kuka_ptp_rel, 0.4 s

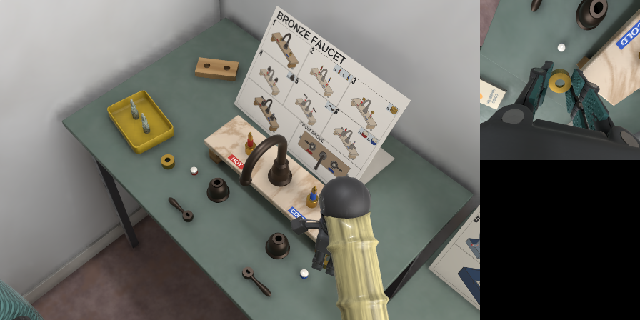R joints 130 100 68 122 -87 -108 -59, 465 -595 117, 0 -1 -100, 99 -12 0, 33. Torso joints 497. Camera -14 -563 1129, 54 18 -82, 29 -96 -1

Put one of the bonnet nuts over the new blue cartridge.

PTP_REL {A1 1.11, A2 -11.36, A3 -0.68, A4 -6.61, A5 5.14, A6 2.42, A7 -38.81}
GRIP(0.0)
